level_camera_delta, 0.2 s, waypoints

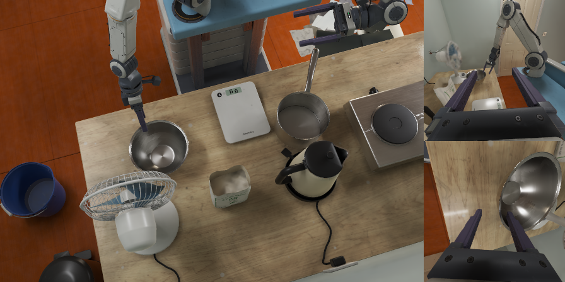R -252 1268 530, 10 92 -38, 24 -40 -89, 57. L 234 938 670, -98 15 -11, -13 -9 99, 80. Camera 1365, -1 94 34, 100 1 0

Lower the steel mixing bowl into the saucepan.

R501509496500499500500 L500500500
